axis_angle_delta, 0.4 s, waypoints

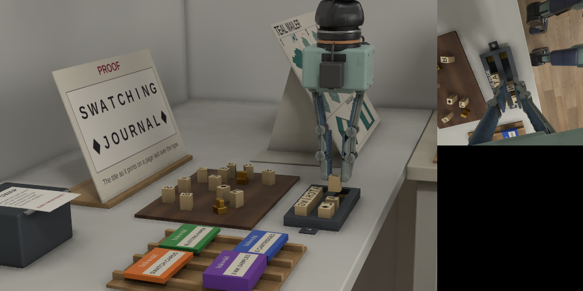R 341 133 74, 1 0 -100, -99 -13 -1, 17. Camera -37 1144 377, 49 -84 -24, -87 -49 -3

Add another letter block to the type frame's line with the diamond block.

position: 0.0 0.1 -0.5; rotation: -0.46 0.34 0.82 0.4; gripper: 1.1
